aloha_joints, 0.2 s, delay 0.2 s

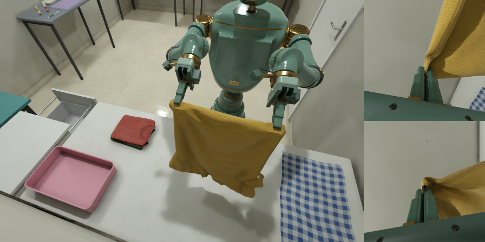R joints 88 14 -43 71 46 -85 -30, 736 -145 554, 94 2 -34, -34 0 -94, 3. L joints 90 13 -46 69 45 -86 -27, 739 141 551, 94 2 -34, -34 0 -94, 3. Torso joints 387. Base. Camera 1112 9 964, -58 -23 -78, -32 95 -3
[1.566, 0.227, -0.808, 1.209, 0.785, -1.498, -0.474, 0.03, 1.539, 0.242, -0.757, 1.245, 0.796, -1.488, -0.524, 0.03, 0.387, 0.000, 0.000, 0.000]

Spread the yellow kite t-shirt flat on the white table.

[1.565, 0.227, -0.808, 1.211, 0.783, -1.497, -0.474, 0.02, 1.538, 0.242, -0.757, 1.247, 0.794, -1.487, -0.523, 0.01, 0.387, 0.000, 0.000, 0.000]
